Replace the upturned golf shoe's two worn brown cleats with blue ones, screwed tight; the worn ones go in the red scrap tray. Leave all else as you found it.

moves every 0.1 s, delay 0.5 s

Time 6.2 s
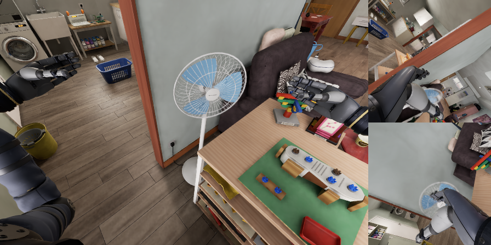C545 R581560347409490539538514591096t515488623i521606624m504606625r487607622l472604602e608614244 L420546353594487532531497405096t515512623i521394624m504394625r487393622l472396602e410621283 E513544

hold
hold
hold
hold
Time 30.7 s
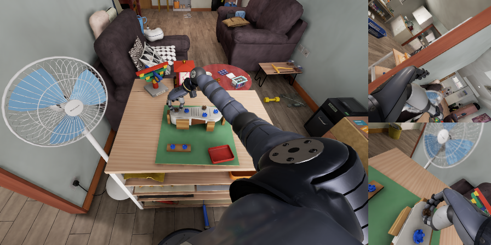C549 R488644401500600500401500490017t515530625i524562626m505562625r490542556l478541551e548598338 L353545249536487592593497464096t515512623i521394624m504394625r487393622l472396602e402619196 E463549

Rt500497500i500503500m500503500
Rt500496500i500504500m500504500
Rm500504500
Rt500499500i500503500m500502501r500498503l500499503
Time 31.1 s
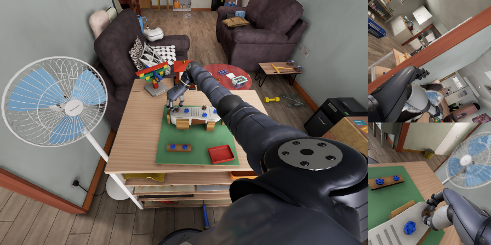C549 R488644401500600500411500455019t515529625i524563626m505563624r490542556l478541551e537589343 L353545249536487592593497464096t515512623i521394624m504394625r487393622l472396602e402619195 E463549

R500499499500502500500r500498506
R500497499500509500500r500500505l501497504
R501496500500519500500m501500500r500500503l501499505
R501497501500534500500r500500502
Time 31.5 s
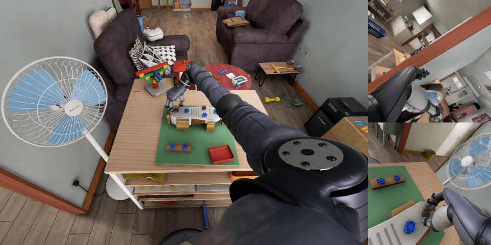C549 R488644401500600500411500455027t515525625i524567626m505567625r490542556l478541551e537588343 L353545249536487592593497464096t515512623i521394624m504394625r487393622l472396602e402619195 E463549

R501499500500546500500r500500502
R500499499500552501500r500500502l500500502
R499499499501552501500r500500502e521531472
R499499499500552501500e505530473
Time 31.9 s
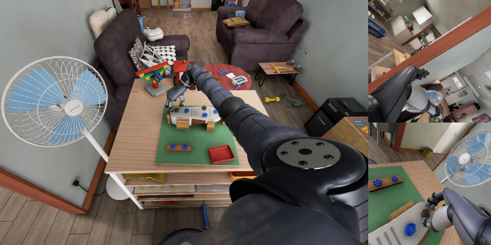C549 R488643400501600500405501468028t515525625i524569626m506568625r490541562l479539556e542593341 L353545249536487592593497463096t515512623i521394624m504394625r487393622l472396602e402619195 E463549

R499500500500553500500r500500502
R499500500500554500500r500499501
R499500500500554500500
R499500500500555500500
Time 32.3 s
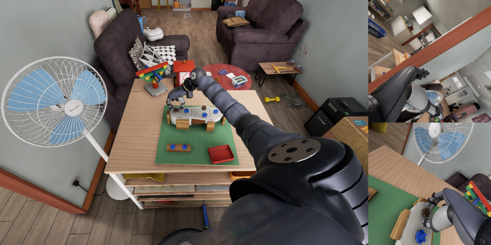C549 R488642401501600500408501539028t515525625i524569626m506568625r490541564l479539559e556606330 L353544249536487592593497463096t515512623i521394624m504394625r487393622l472396602e401619195 E463549

R498500500500556499500
R498500500500556499500
R498500500500555499500
R499500499499555499500
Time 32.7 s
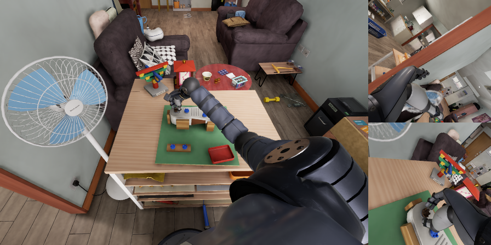C549 R489642400500600500464500593028t515525625i524569626m506568625r490540566l479539560e551615322 L353544249536487592593497463096t515512623i521394624m504394625r487393622l472396602e402619195 E463549

R499500499499554499500e450474514
R498501499499543499500
R499502499499529499500t500504500i500496500m500497500
R499502499499515499500t500506500i500494500m500495500
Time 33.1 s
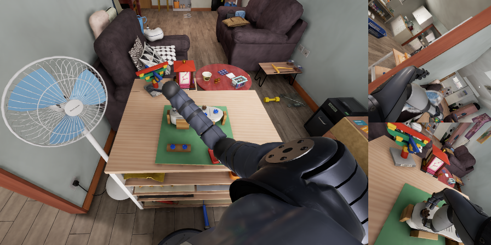C549 R489642401499600501545500589028t515525625i524569626m506568625r490540566l479539560e530617320 L353545249536487592593497464096t515512623i521394624m504394625r487393622l472396602e402619195 E463549

R500501499t500506500i500494500m500495500
Rt500503500i499493500m500495500
R500501500i499498499m500499499
R500502500t501507498i499497499m500498499l500500499
